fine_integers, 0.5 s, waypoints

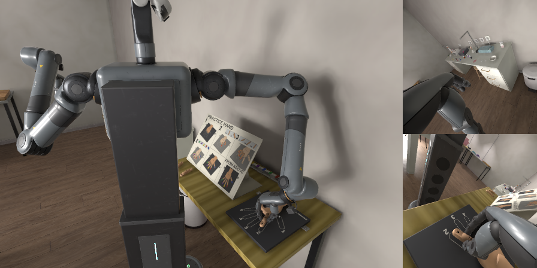R -93 -427 51, 0 1 -100, 71 71 1, 11, tips 16 33 123, 25 59 125, 6 60 124, -13 42 57. L 373 450 440, 0 0 -100, -100 0 0, 96, tips 17 13 122, 29 -106 123, 6 -107 125, -18 -107 121. Base. Camera -716 -105 716, 91 -9 -42, -10 -99 0
-9262,-42673,5138,-12047,-28973,-113,1060,1625,3270,12324,2460,5919,12468,560,6040,12421,-1347,4188,5672,37327,45006,44045,22206,-22212,0,9600,1686,1264,12196,2906,-10597,12349,560,-10690,12459,-1799,-10703,12099,0,0,0

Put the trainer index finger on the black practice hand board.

-9282,-42609,4051,-12040,-28973,-113,0,2148,6283,11014,2365,4280,11779,560,4630,11744,-1336,4192,5664,37351,45038,44023,22206,-22212,1,9600,1686,1263,12196,2906,-10597,12349,560,-10690,12459,-1799,-10703,12099,0,0,2
